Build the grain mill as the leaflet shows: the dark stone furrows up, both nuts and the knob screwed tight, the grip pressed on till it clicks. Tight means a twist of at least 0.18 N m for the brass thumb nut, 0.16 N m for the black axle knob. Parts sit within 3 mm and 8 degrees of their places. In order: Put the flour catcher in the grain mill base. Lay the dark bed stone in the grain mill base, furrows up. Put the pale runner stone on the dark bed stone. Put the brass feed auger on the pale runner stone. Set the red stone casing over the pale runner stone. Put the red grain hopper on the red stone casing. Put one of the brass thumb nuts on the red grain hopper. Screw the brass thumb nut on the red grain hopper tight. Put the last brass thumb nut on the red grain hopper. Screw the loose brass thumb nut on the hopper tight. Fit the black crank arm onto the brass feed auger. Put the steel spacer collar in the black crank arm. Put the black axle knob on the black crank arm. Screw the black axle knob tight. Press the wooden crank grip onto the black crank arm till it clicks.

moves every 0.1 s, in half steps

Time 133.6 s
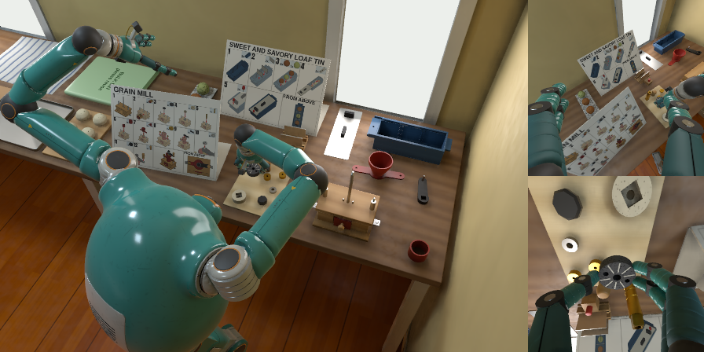C551 R481809515504597526405496530043t500470645i512529646m488530646e524740442 L416705535560561552554518418126t500575645i512426647m488426647e322713492

R563434458498482500500
R564434462498482500500
R566436463498484500500
R568438463498484500500
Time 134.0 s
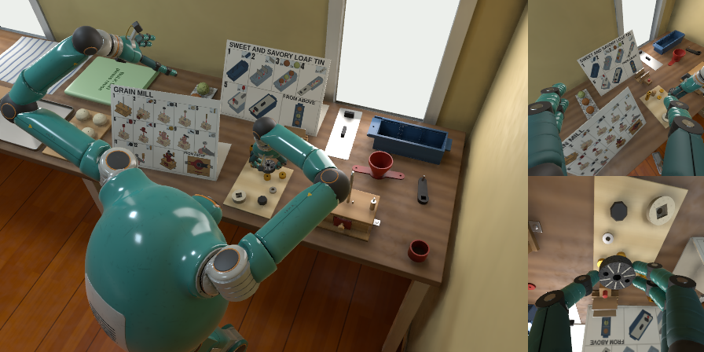C551 R493797507501597525402496519043t500470645i512529646m488530646e535732430 L416705534560561552554518418126t500575645i512426647m488426647e322713492

R572442465498484500500
R576444468498486500500
R578448468498486500500
R578450470500486500500
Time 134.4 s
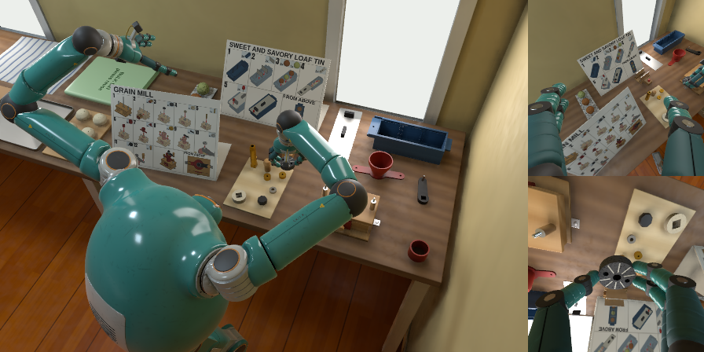C551 R511783498498597524400497506043t500470645i512529646m488530646e543727417 L416705534560561552554518418126t500575645i512426647m488426647e322713492

R580450470500488502500
R580452466498490500500
R578454464498488500500
R578456462500488500500
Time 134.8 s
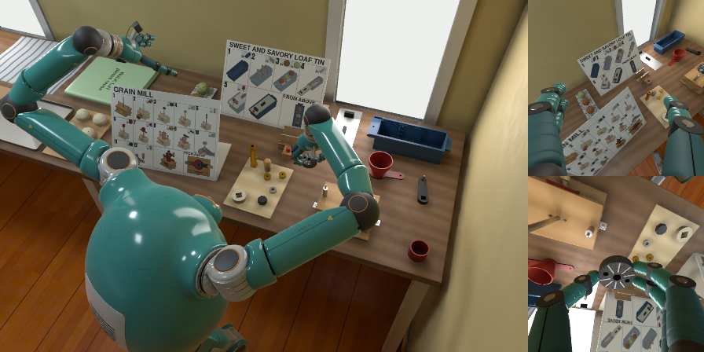C551 R528772491496597524400496497043t500470645i512529646m488530646e548724405 L416705534560561552554518418126t500575645i512426647m488426647e322713492

R581460460500490500500
R585468461500492500500
R588474463500492500500
R592486469500492500500
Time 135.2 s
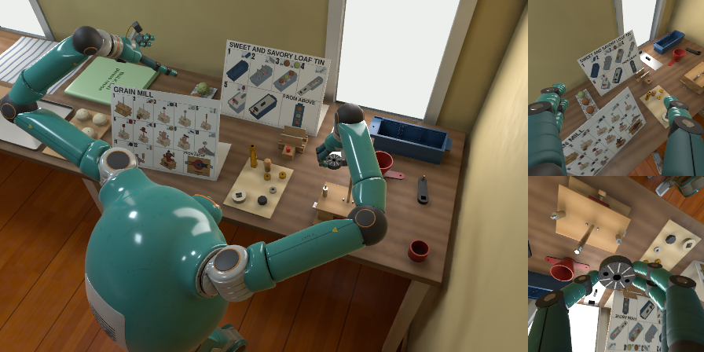C551 R547765482494597524401496490043t500470645i512529646m488530646e550724396 L416705534560561552554518418126t500575645i512426647m488426647e322713492

R587496477500494500500
R556502488500496500500
R519500496
hold
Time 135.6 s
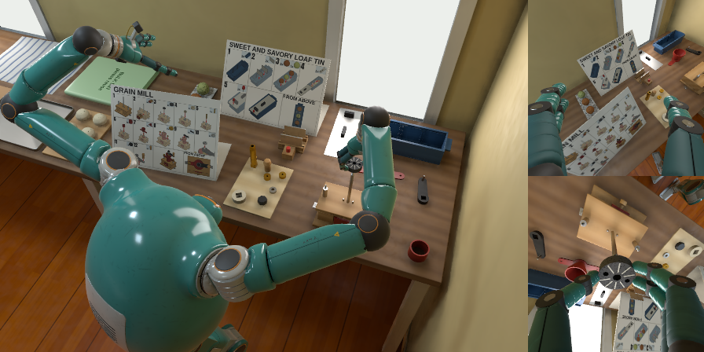C551 R559765479492597523401495486043t500470645i512529646m488530646e551725394 L416705534560561552554519418126t500575645i512426647m488426647e322713492

hold
hold
hold
R500516500e500498498
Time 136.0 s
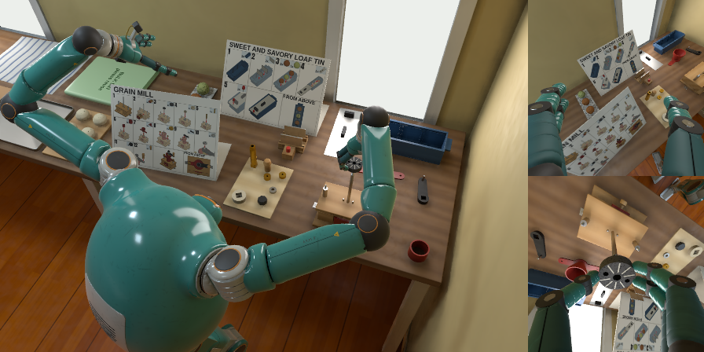C551 R559764479493597523401496486043t500470645i512529646m488530646e551725394 L416705534560561552554518418126t500575645i512426647m488426647e322713492

R500530500
R500528498
R500518500
R500514500
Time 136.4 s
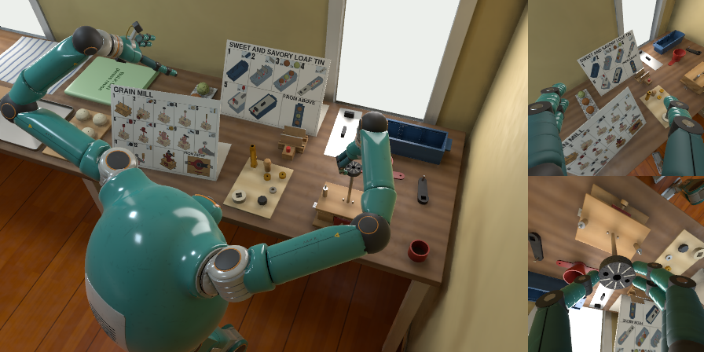C551 R559770479493597524401496486043t500470645i512529646m488530646e552726393 L416705534560561552554518418126t500575645i512426647m488426647e322713492

R500512500
R500508498
hold
R500500500
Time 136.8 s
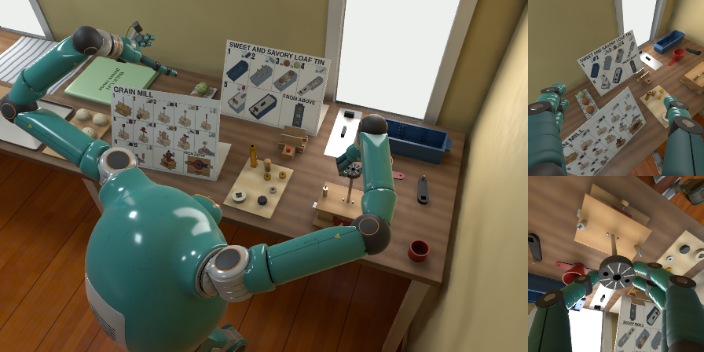C551 R559772479493597523401496486043t500470645i512529646m488530646e552727392 L416705534560561552554518418126t500575645i512426647m488426647e322713492

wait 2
R500506500
R500514500
R500522500
R500526498502500500500
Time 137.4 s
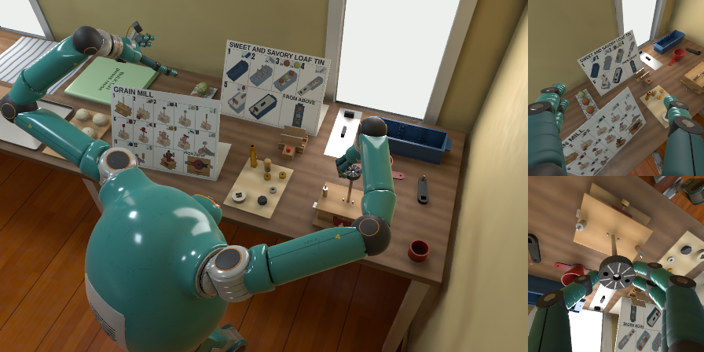C551 R559774479493597523401496486043t500470645i512529646m488530646e552728392 L416705534560561552554518418126t500575645i512426647m488426647e322713492

R500538498508500501500
R500550498516500502500
R498558496518500502500
R498558498518502502500
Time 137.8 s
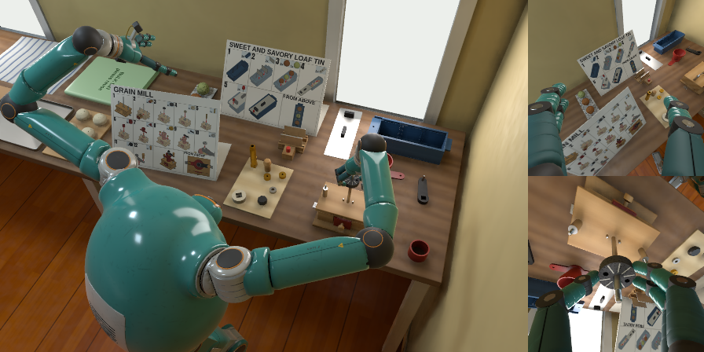C551 R559785478492594532401497486043t500470645i512529646m488530646e554734386 L416705534560561552554518418126t500575645i512426647m488426647e322713492

R500560500516500504500
R498564500512500503500
R498570500
R498572500
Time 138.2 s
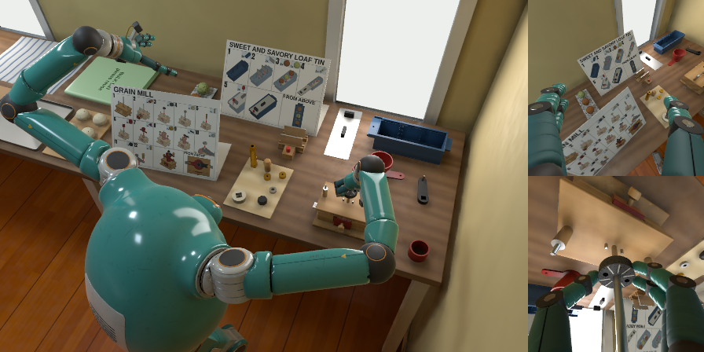C551 R559798478491591540401496486043t500470645i512529646m488530646e555741381 L416705534560561553554518418126t500575645i512426647m488426647e322713492

R498560500
R498544500
R498530500
R498522500
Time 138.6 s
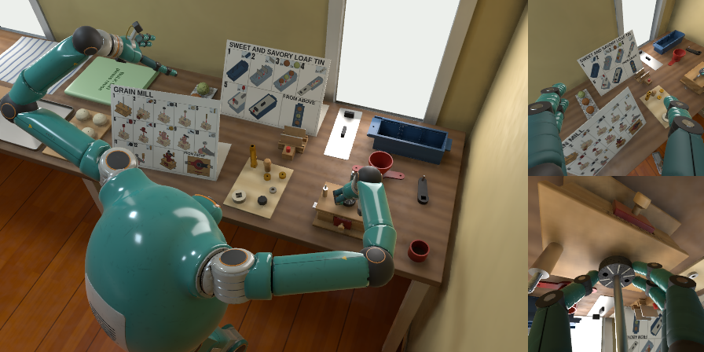C551 R559808478491591540401497486043t500469645i512529646m488530646e555745382 L416705534560561553554519418126t500575645i512426647m488426647e322713492

R498512500
hold
hold
Rt500506499i500497500m500496500
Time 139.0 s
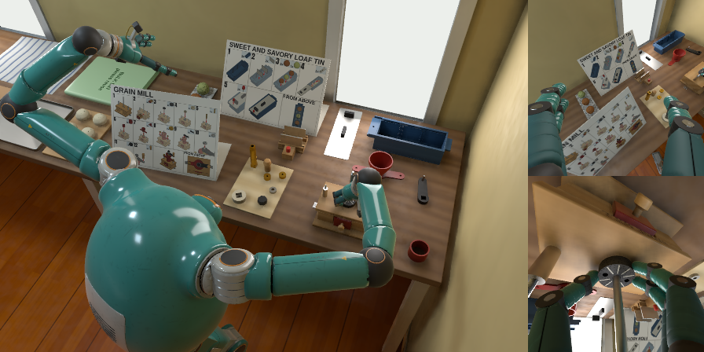C551 R559810478491591540401497486043t500469645i512529646m488529646e555746382 L416705534560561552554518418126t500575645i512426647m488426647e322713492

R498502500t500501500i500500501m500500501
Rt500499500i500502500m500502500
Rt500498500i500503500m500503499
Rt500497499i500505500m500504499
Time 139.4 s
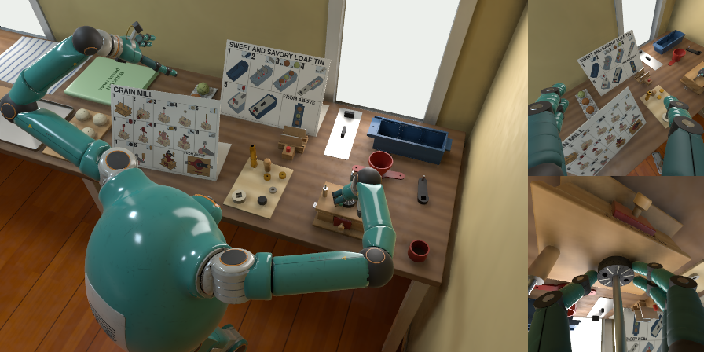C551 R559810478491591540401496486047t500467646i512529645m488532646e555746382 L416705534560561552554518418126t500575645i512426647m488426647e322713492

R500500500t500492500i500510501m500508500
Rt500492500i500512501
Rt500495500i500512501
Ri500510501
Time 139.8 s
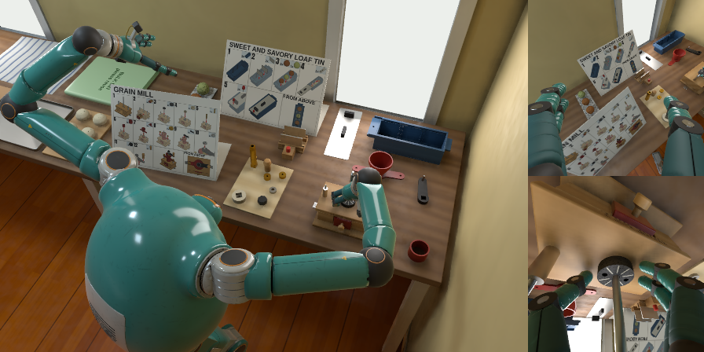C551 R559810478491591540401496486063t500459646i512540646m488538647e555746382 L416705534560561552554518418126t500575645i512426647m488426647e322713492

R500496500
R503470492m500501500
R504440484i500499500
R503424472i500496500
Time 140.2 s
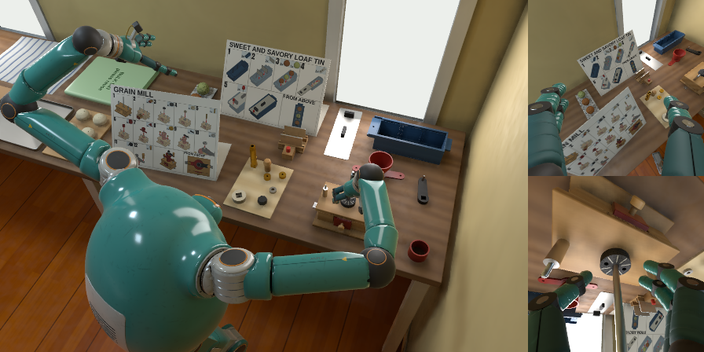C551 R559801476491591540401497486065t500459645i512544647m488539647e555743380 L416705534560561553554518418126t500575645i512426647m488426647e322713492

R494432463498498500500i500495500e498458464
R462464460498494500500e496468463
R429500465496490500500
R410514477496488498500
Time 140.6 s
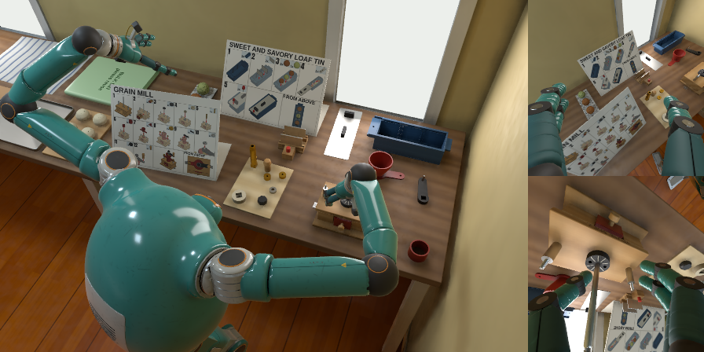C551 R549795468490592538402497481063t500459645i512540647m488539647e554736372 L416705534560561553554519418126t500575645i512426647m488426647e321713491

R400520492494488499500
R400516512494488499500
R403514526496488500500
R404512536496488500500
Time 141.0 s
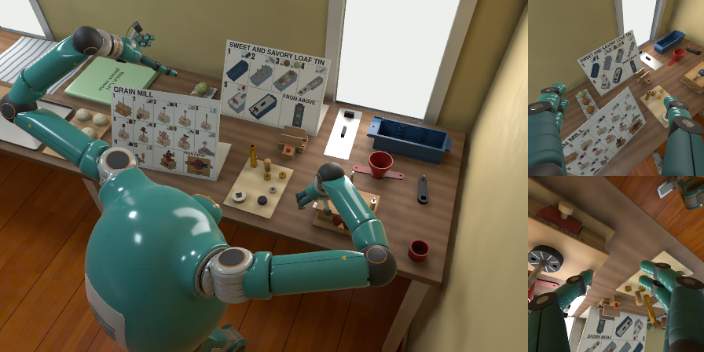C551 R527799471488593534404498473063t500459645i512540647m488539647e555738378 L416705534560561553554518418126t500575645i512426647m488426647e322713492

R405514542496488500500e496506582
R409518547496488500500
R411522547496490500500
R411526545498490500500
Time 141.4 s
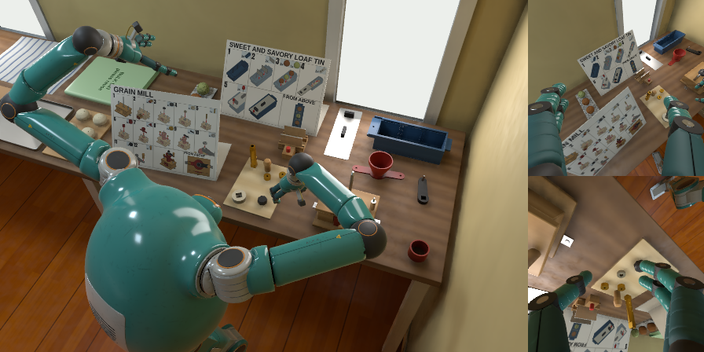C551 R507803481486594530406497465063t500459645i512540647m488539647e553740397 L416705534560561553554519418126t500575645i512426647m488426647e322713492

R411528543498490500500
R409526541498490500500
R407526541498490500500e461514586
R406526538496490500500
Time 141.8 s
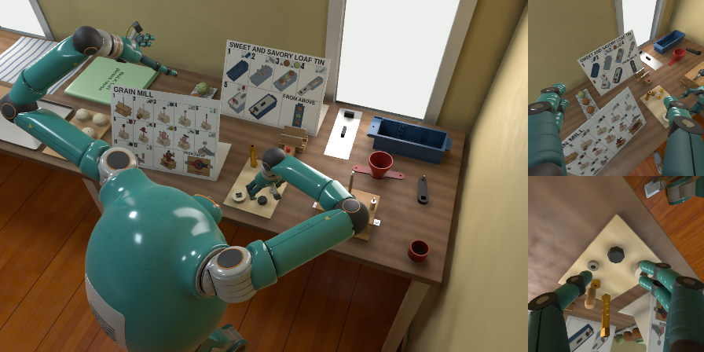C551 R487809490484595526409496458063t500459645i512540647m488539647e546745416 L416705534559561553554519418126t500575645i512426647m488426647e322713492

R406526536498490500500
R406524534498490500500
R412522531498492500500
R446512519
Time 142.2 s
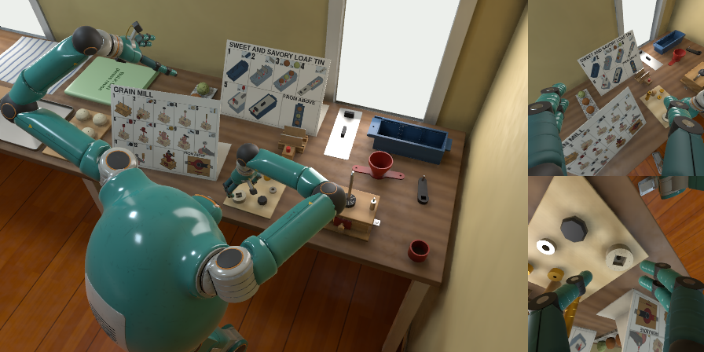C551 R469814497483596523412496453063t500459645i512540647m488539647e533749433 L416705534559561553554519418126t500575645i512426647m488426647e322713492

R481504506
hold
hold
R500524500500498500500
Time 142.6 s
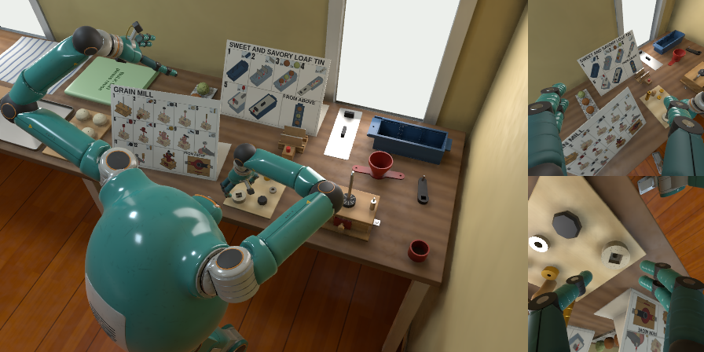C551 R467815498483596524412496452063t500459645i512540647m488539647e532749435 L416705534560561553554519418126t500575645i512426647m488426647e322713492

R498548500
R498552500
R502540500t500504500i500496500m500496500
R502526500t500505500i500495500m500495500
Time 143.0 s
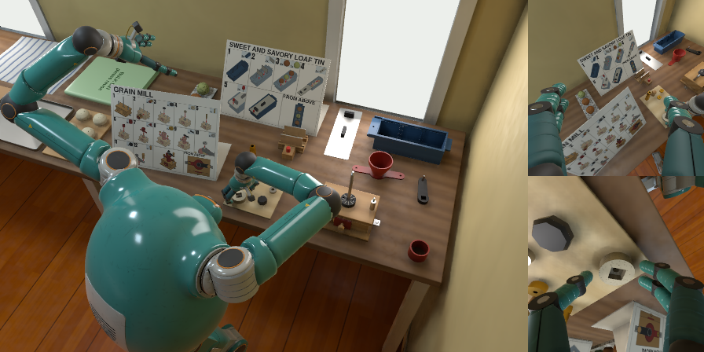C551 R467825498482596523413496452060t500461645i512538647m488538647e531755435 L416705534560561552554518418126t500575645i512426647m488426647e322713492

R500512498t500505500i500495500m500495500
Rt500505500i500495500m500495500
Rt500505500i500495500m500495500
R500500500t500505500i500495500m500495500
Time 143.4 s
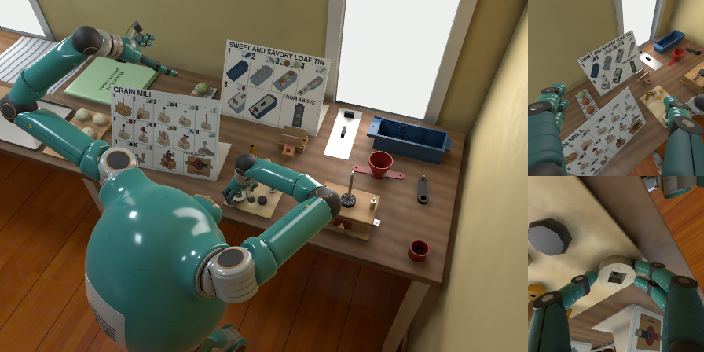C551 R467826497483596523413496452048t500467645i512532647m488532647e531756435 L416705534560561553554518418126t500575645i512426647m488426647e322713492

Rt500505500i500494500m500495500
Rt500505500i500494500m500499500
Rt500501500i500499500
Rt500504499i500497499m500496499
Rt500508498i500494498m500493499
Rt500511497i500491497m500491498
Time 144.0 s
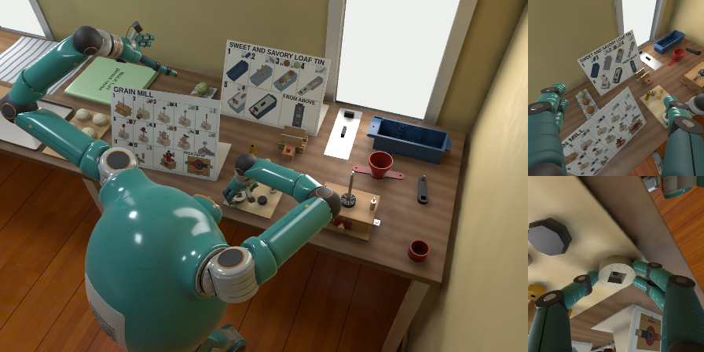C551 R467826497483596523412496452044t500469645i512529647m488531647e531756435 L416705534560561552554518418126t500575645i512426647m488426647e322713492

Ri500492498
hold
R500498500
R500486500
R500472500
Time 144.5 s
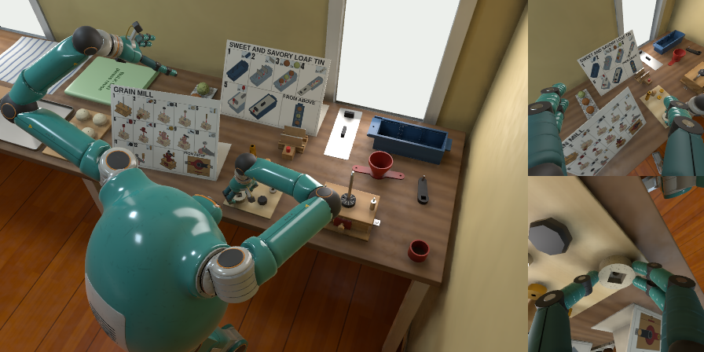C551 R467824497482596523413496452043t500470645i512529646m488530646e531756435 L416705534560561552554518418126t500575645i512426647m488426647e322713492

R500456500e504468500
R500450500e504464500
R500466502e502476498
R500490500
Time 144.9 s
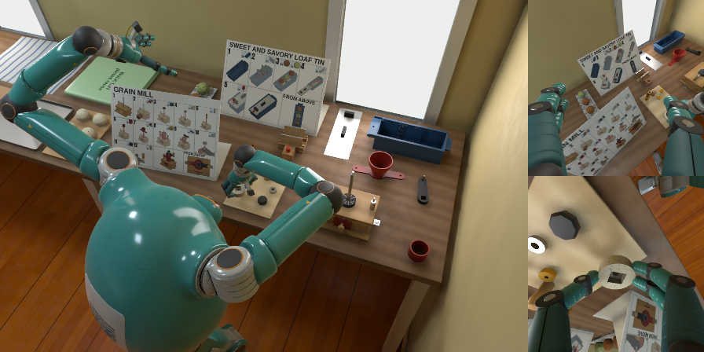C551 R467816497482596524412496452043t500470645i512529646m488530646e532750435 L416705534560561553554518418126t500575645i512426647m488426647e322713492

hold
hold
hold
R532470497500508500500
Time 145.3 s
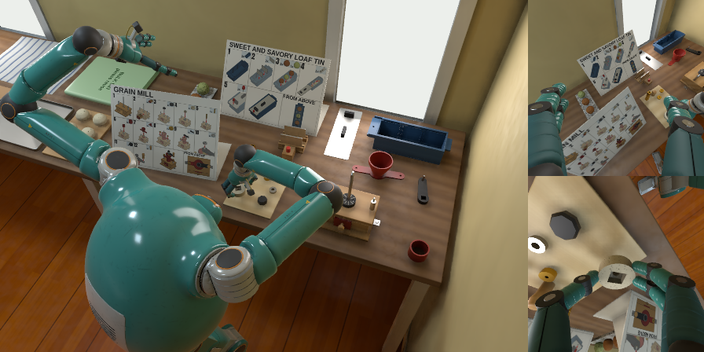C551 R467816497482596523413496452043t500470645i512529646m488530646e532750435 L416705534560561552554518418126t500575645i512426647m488426647e322713492

R565442495500518500500
R579432494500520500500
R577436494498518500500
R577436494498518500500
